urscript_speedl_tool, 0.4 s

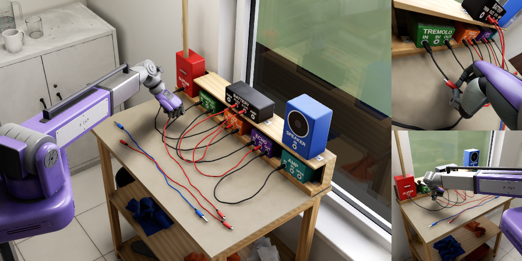R -93 1166 1624, -4 99 13, 90 9 -42, 0, tips 18 37 105, 19 55 104, 7 33 70, -8 29 64, -17 31 57. Base. Camera 2053, 0 61 80, 100 0 0

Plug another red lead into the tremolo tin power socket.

speedl(in_tool([0.022, 0.055, -0.023, -0.01, 0.06, 0.65]), a=5)
rq_move(254)
set_thumb([0.000, 0.000, 0.000])
set_index([0.000, 0.000, 0.000])
set_middle([0.000, 0.000, 0.000])
set_ring([0.000, 0.000, 0.000])
set_little([0.000, 0.000, 0.000])
set_base([0.000, 0.000, 0.000])
